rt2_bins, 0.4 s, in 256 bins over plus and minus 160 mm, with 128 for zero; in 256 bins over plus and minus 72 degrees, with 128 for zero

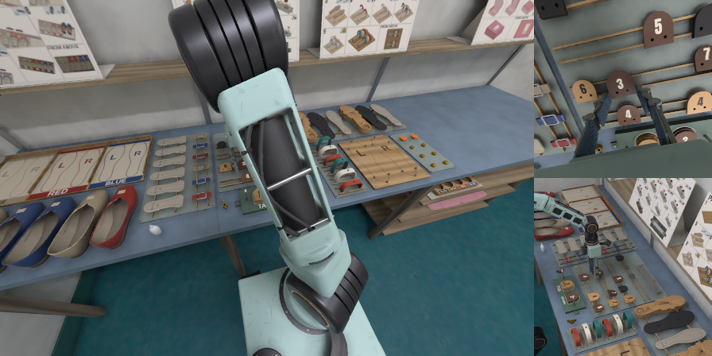R 510 80 30, 0 0 -100, 7 -100 0, 56. Base. Camera -5 116 552, 62 -16 -77, -25 -97 0

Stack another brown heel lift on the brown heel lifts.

0 128 127 134 128 128 128 176 128 128 128
